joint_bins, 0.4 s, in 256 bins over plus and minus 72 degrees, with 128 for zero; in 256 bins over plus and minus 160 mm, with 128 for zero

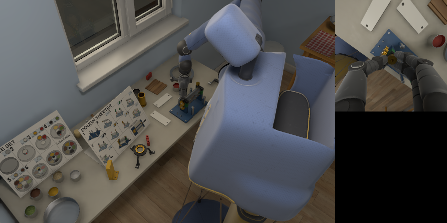R joints 80 86 -119 124 -57 -22 -165, 404 -539 159, 1 0 -100, 29 -96 0, 15, tips 0 -20 176, 15 18 177, -15 17 177. Torso joints 910. Base. Camera 46 692 1523, 23 -60 -77, -94 -35 0

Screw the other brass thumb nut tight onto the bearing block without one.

124 128 133 128 127 128 197 1 128 131 127 128 125 127 128 125 127 128 128 128 128
